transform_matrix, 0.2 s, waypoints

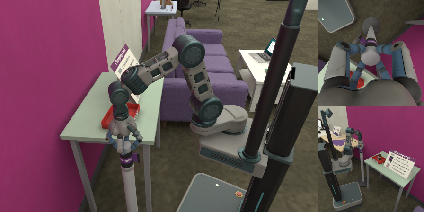R 414 382 152, 0 0 -100, 92 40 0, 48, tips 0 -33 155, 33 0 155, 0 33 155, -34 0 156. Base. Camera -46 927 833, 39 -73 -56, -88 -48 0
matrix: -0.402 0.916 0.000 0.414 0.916 0.402 -0.004 0.382 -0.004 -0.001 -1.000 0.152; gripper: 0.048; thumb: 0.000 -0.033 0.155; index: 0.033 0.000 0.155; middle: 0.000 0.033 0.155; ring: -0.034 0.000 0.156
base: 0.000 0.000 0.000

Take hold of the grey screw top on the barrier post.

matrix: 0.105 0.994 -0.001 0.414 0.994 -0.105 -0.003 0.380 -0.003 0.000 -1.000 0.152; gripper: 0.033; thumb: 0.000 -0.009 0.143; index: -0.005 0.000 0.133; middle: 0.000 -0.004 0.134; ring: 0.006 0.000 0.133
base: 0.000 0.000 -0.001
